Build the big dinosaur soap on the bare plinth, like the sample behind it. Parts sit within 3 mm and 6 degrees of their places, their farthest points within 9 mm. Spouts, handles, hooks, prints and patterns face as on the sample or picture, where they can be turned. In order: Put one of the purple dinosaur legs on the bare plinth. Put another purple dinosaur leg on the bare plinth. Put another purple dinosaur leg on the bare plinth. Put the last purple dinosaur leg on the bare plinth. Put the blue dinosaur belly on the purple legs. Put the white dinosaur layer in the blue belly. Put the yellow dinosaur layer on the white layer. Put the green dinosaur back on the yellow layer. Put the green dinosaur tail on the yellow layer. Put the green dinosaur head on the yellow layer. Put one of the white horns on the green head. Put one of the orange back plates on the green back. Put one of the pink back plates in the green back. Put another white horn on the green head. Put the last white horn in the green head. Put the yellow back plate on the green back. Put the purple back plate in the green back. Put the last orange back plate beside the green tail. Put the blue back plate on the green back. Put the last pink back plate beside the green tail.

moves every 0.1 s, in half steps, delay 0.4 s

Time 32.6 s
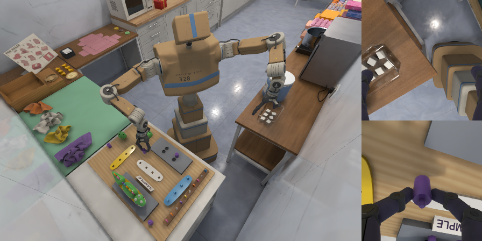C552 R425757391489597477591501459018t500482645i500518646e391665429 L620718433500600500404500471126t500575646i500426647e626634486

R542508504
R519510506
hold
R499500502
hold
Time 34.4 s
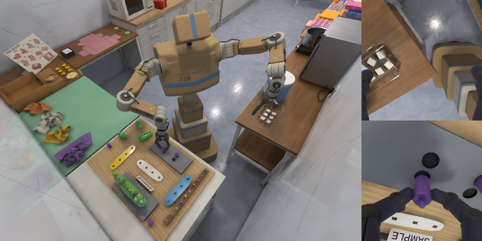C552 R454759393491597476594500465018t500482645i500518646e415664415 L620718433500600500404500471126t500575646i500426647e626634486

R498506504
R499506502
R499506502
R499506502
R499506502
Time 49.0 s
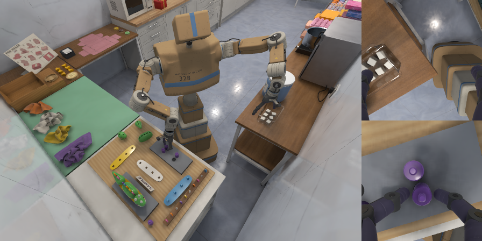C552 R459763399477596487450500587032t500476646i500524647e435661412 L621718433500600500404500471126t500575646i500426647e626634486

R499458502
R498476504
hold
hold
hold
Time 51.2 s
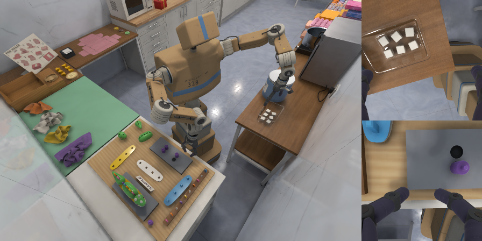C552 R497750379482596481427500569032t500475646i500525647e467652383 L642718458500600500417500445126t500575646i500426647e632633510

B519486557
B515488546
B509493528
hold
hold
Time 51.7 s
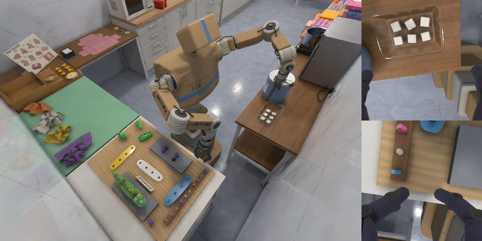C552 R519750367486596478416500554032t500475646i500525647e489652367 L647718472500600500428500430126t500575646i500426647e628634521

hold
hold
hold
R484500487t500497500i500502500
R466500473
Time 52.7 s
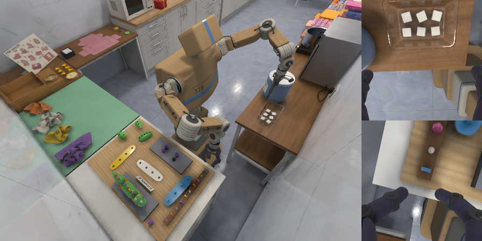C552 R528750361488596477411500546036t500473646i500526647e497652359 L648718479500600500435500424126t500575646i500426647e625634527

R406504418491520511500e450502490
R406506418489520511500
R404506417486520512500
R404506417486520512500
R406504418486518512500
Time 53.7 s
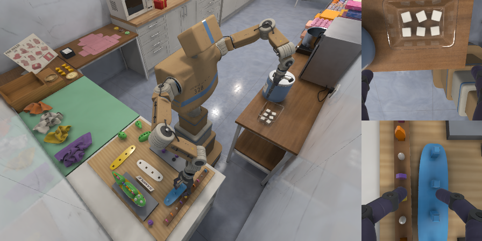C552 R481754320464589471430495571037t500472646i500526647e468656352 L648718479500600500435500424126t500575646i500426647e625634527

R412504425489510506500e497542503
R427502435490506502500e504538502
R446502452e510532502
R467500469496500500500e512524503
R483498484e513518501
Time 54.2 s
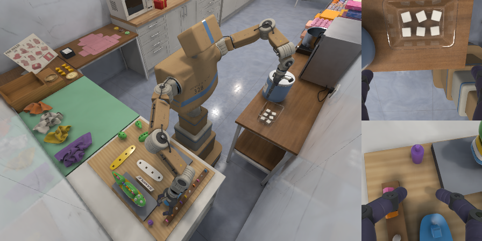C552 R456756298451581468443497582037t500472646i500526647e463666351 L648718479500600500435500424126t500575646i500426647e625634527

R495498496e508512501
hold
R498496504
hold
hold
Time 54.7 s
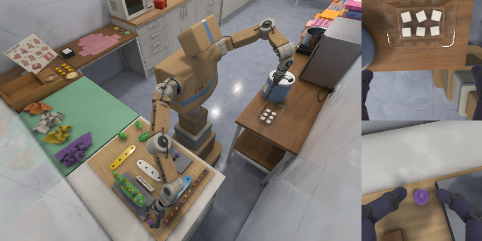C552 R443757286449579467446500584037t500472646i500526647e463673352 L648718479500600500435500424126t500575646i500426647e625634527

hold
R501496507
R503496508
hold
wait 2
R498510506502500501500
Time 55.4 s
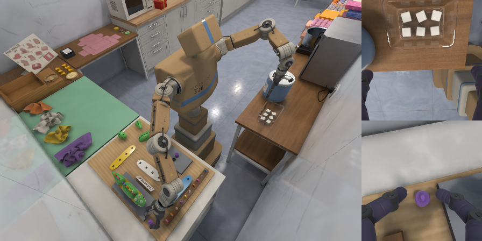C552 R443757285449579466445500584037t500472646i500526647e463673352 L648718479500600500435500424126t500575646i500426647e625634527

R498524506
R500530506
R500528504
R498524506
R498516506
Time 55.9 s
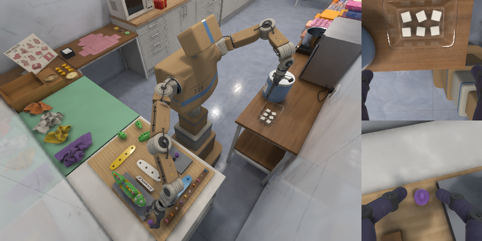C552 R443759286448579467445499584037t500472646i500526647e464674352 L648718479500600500435500424126t500575646i500426647e625634527

hold
R500498504
hold
hold
Rt500506500i500494500
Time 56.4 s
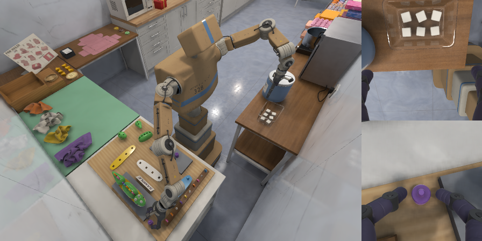C552 R443766286448579467445499584037t500472646i500526647e468681354 L648718479500600500435500424126t500575646i500426647e625634527

hold
Rt500506500i500494500
Rt500506500i500494500
Rt500506500i500494500
Rt500506500i500494500
Rt500506497i500490496
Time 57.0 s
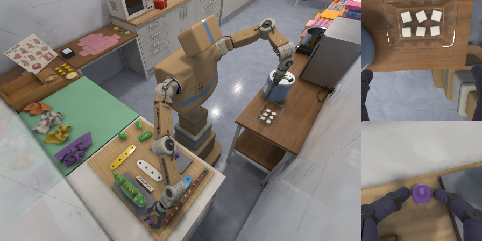C552 R443766286448579467445499584027t500477646i500522647e469682354 L648718479500600500435500424126t500575646i500426647e625634527

Rt500511495i500481492
Rt500516492i500474487
Ri500476489
Rt500517493i500475489
hold
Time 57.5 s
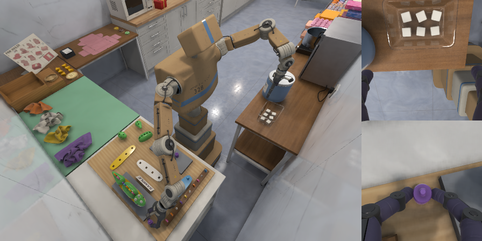C552 R443766286448579467445499584019t500482646i500518647e469682354 L648718479500600500435500424126t500575646i500426647e625634527

hold
R502478505
R507460509
R521444524500494500500
R539440542500488500500
R562446560500478500500
R578458573500468500500
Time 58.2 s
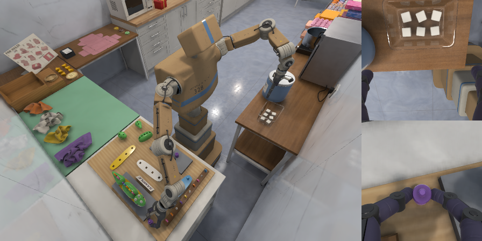C552 R443764286449579467445500584018t500482646i500517647e468680354 L648718479500600500435500424126t500575646i500426647e625634527

R585472578500462500500
R587480582500460500500
R587484582502460501500e521484496
R591486583502458501500e542474492
R591486583502458501500e560470490
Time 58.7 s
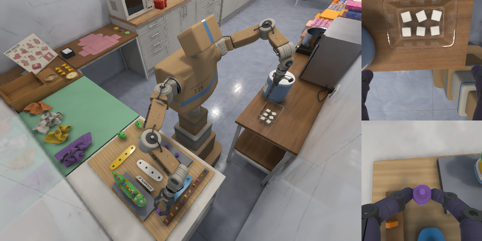C552 R458752299456579457430500572018t500482646i500517647e454666353 L648718479500600500435500424126t500575646i500426647e625634527

R587486582502460501500e577468493
R586486581502460501500e592468497
R587486582500460500500e610460506
R585490578500466500500e621458517
R577494571502474501500e620470528
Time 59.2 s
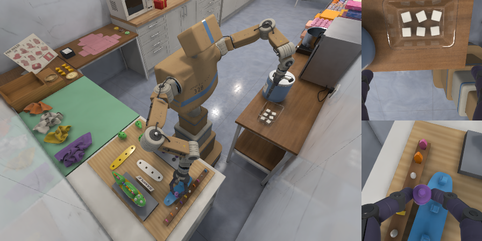C552 R482749319475579444409500541018t500482646i500517647e458661352 L648718479500600500435500424126t500575646i500426647e625634526

R565498562502484501500e609480534
R547502548502492501500e584494533
R527508529e548506520
R514508514e524512510
R502504505
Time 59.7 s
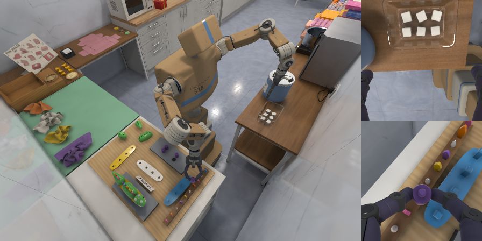C552 R504747338493579439401500512018t500482646i500517647e486652355 L648718479500600500435500424126t500575646i500426647e625634526

R499502502
hold
hold
hold
hold
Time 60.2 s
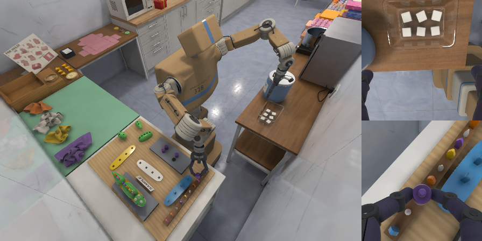C552 R510749343494579439401500510018t500482646i500517647e498652359 L648718479500600500435500424126t500575646i500426647e625634527

R496496500
R496498498
R496498498
hold
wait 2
B499502496
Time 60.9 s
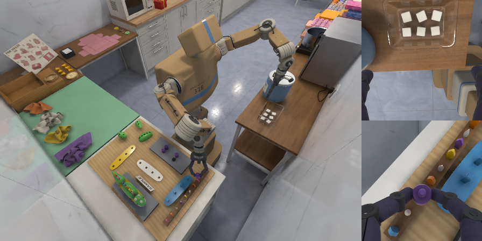C552 R510749343494579439401500510018t500482646i500517647e498652359 L648718479500600500435500424126t500575646i500426647e625634527

B495508484
B490517467
B486525451
B483531440
B481535433
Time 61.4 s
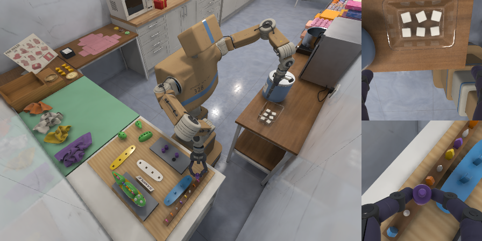C552 R508749343493579439401500511018t500482646i500517647e497652359 L648718479500600500434500425126t500575646i500426647e625634526

B481534433
B482532438
B485526449
B489519462
B494509481
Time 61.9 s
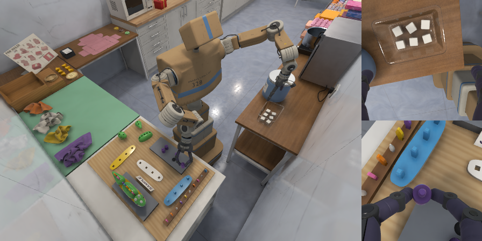C552 R485749363481579442405500530018t500482646i500517647e479652378 L649718468500600500421500439126t500575646i500426647e635634520

R496500498500500500500
hold
hold
hold
R500510504
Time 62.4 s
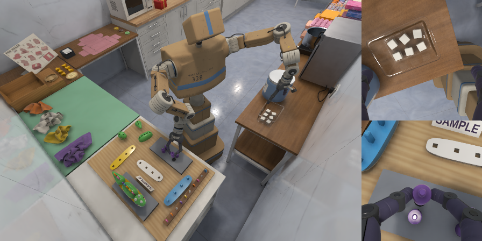C552 R472749378473579445410500543018t500482646i500517647e466652397 L648718460500600500413500451126t500575646i500426647e642634511

R500526504
R501538503499500502500
R500540504
R500530504
R500516504
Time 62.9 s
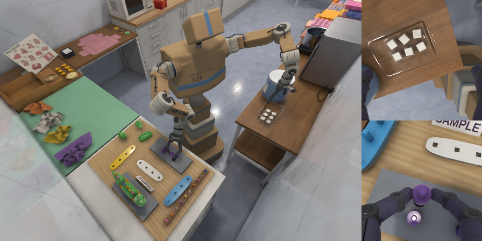C552 R472751378473579445410500543018t500482646i500517647e466653397 L648718460500600500413500451126t500575646i500426647e642634512

hold
hold
hold
hold
hold
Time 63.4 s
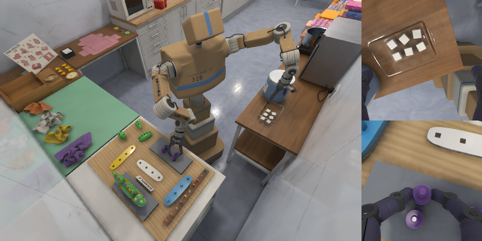C552 R472759378472579445410499543018t500482646i500517647e469661397 L648718460500600500413500451126t500575646i500426647e642634512

hold
R498498504
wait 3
R497500501
R498504499
R498508499
R498508499502498501500
R497508501
R497506501501500498500
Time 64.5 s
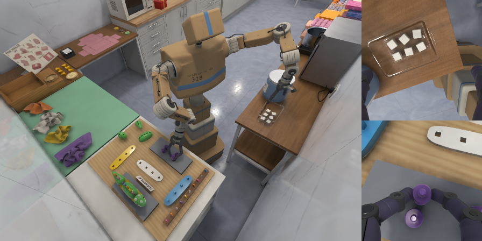C552 R472759378473579445410499543018t500482646i500517647e469661397 L648718460500600500413500451126t500575646i500426647e642634512

R499506502
R499506502
R498506504
R499506502
R499504502
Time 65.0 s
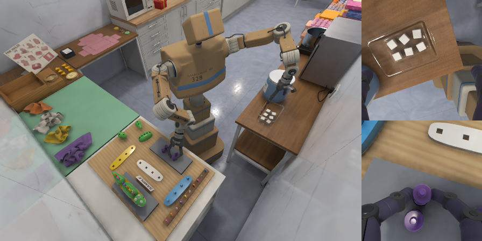C552 R472762378473579445410499543018t500482646i500517647e469663397 L648718460500600500413500451126t500575646i500426647e642634512

hold
hold
Rt500513495i500481492
R497498501t500504499i500493498
Rt500499500i500501500
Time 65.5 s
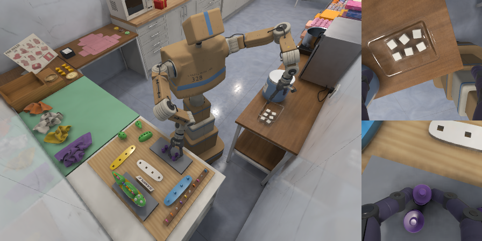C552 R472764378473579445410499543018t500482646i500517647e469664397 L648718460500600500413500451126t500575646i500426647e642634512

Rt500497500i500503500
Rt500495500i500505500
R499496502t500483500i500517500
R499480502t500473500i500527500
R499464502
R499458493500502500500
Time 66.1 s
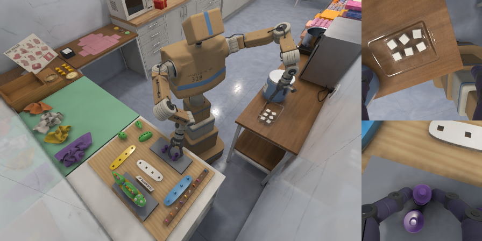C552 R472764378473579445410499543024t500479646i500520647e469664397 L648718460500600500413500451126t500575646i500426647e642634512

R501462483500506496500
R505472463497518477500
R507482447495534459500e403490499
R505490441494546446500e370522507
R502496447497552440500e373536519
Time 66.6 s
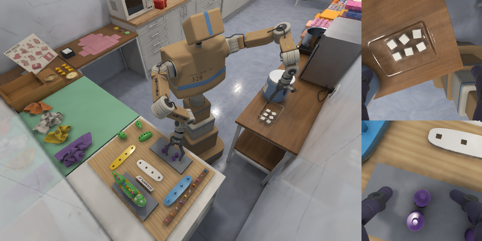C552 R472757377473579445410499543077t500452646i500546647e467660397 L648718460500600500413500451126t500575646i500426647e642634512

R500496448499556439500
R504496450501556440500
R505498450506556440500
R505500450507556440500
R505500452511558442500
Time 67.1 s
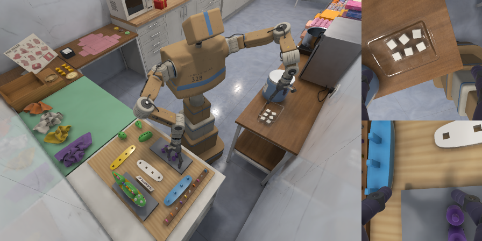C552 R474754363488586450438533571079t500452646i500547647e443660398 L648718460500600500413500451126t500575646i500426647e642634512

R505500452514556445500
R505500452517556444500
R505502452520558446500
R505502450524558447500
R506500448525554450500
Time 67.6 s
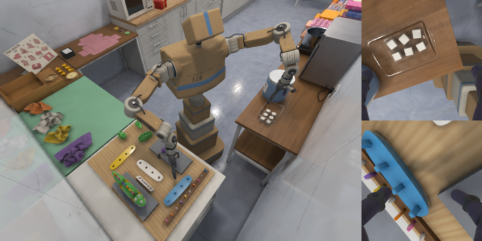C552 R476755350510590457503543590079t500452646i500547647e427664403 L648718459500600500413500451126t500575646i500426647e642634512

R507500447521542461500
R506500448515530474500
R507500462508516486500
R505498478
hold
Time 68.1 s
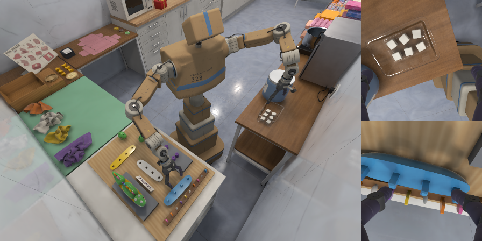C552 R478756336532588465561509579079t500452646i500547647e427669404 L648718459500600500413500451126t500575646i500426647e642634512

hold
hold
R499496502
R501498503
R501506503
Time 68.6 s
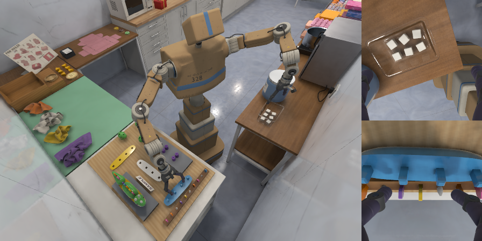C552 R479757328537587466569499572079t500452646i500547647e435672401 L648718459500600500413500451126t500575646i500426647e642634512

R501516503499500502500
R501522503
R500522504
R500516504
R498510504
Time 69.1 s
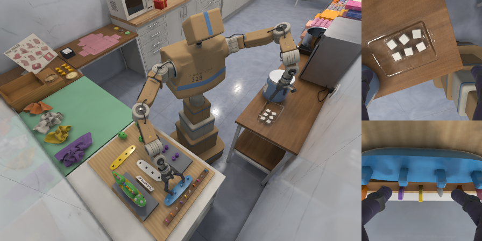C552 R479758328536587466569500572079t500452646i500547647e435673401 L648718459500600500413500451126t500575646i500426647e642634512

R498504504
hold
hold
hold
hold
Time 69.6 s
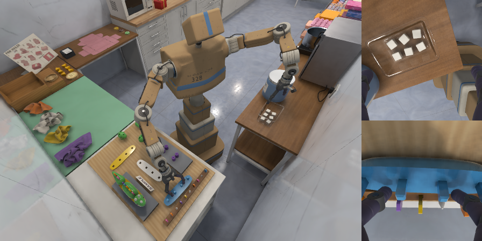C552 R479763328536587466569500572079t500452646i500547647e438676401 L648718459500600500413500451126t500575646i500426647e642634512

hold
R502494505
hold
R500496504
hold
hold
Rt500506500i500495500
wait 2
Rt500504500i500495500
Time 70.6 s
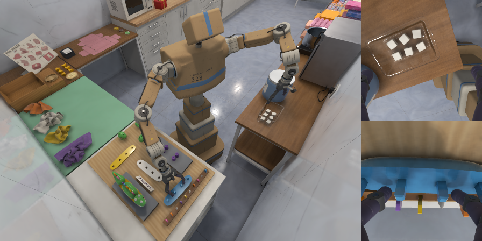C552 R479763328536587466569500572079t500452646i500547647e438676401 L648718459500600500413500451126t500575646i500426647e642634512

Rt500504500i500495500
Rt500504500i500495500
Rt500504499i500493499
Rt500515498i500477496
Rt500525494i500463489
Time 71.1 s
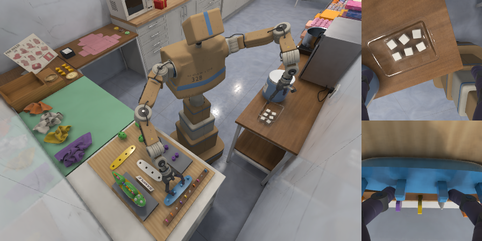C552 R479763328536587466569500572066t500458646i500542647e438676401 L648718459500600500413500451126t500575646i500426647e642634512

Rt500529493i500459487
Rt500530492i500458486
Rt500530492
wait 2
R500478506500502500500
R499460513500506500500
R493442532500518500500e452462512
R490436556500534500500e435458521
R486444576500554500500
R487458583500566500500
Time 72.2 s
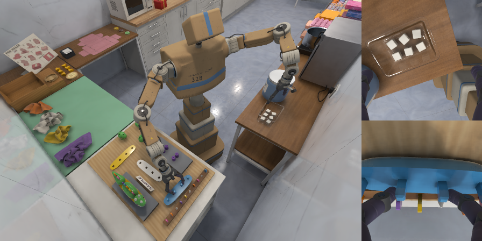C552 R479761329535587465570500572061t500461646i500539646e437675401 L648718459500600500413500451126t500575646i500426647e642634512

R486470587502570501500
R485478589502572501500
R485482589502572501500
R487484590500574500500e561488467
R489484589500572500500e589462459
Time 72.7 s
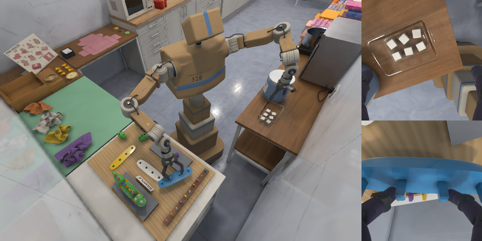C552 R476749345518587453593501536061t500461646i500539646e422667406 L648718460500600500413500450126t500575646i500426647e642633512

R488484586502572501500e613430458
R482482586501570503500e621412470
R475484587500568504500e615422483
R475488581500552504500e591444494
R481496568501530503500e565464501
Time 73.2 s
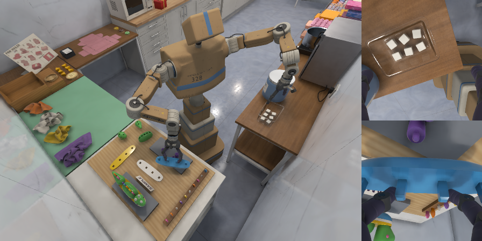C552 R472745367488587452597499474061t500461646i500539646e431664402 L648718459500600500413500451126t500575646i500426647e642634512

R485504546501514503500e545480501
R492506525e526490500
R497504512e513496499
R498500506502500501500e506498500
R499496502
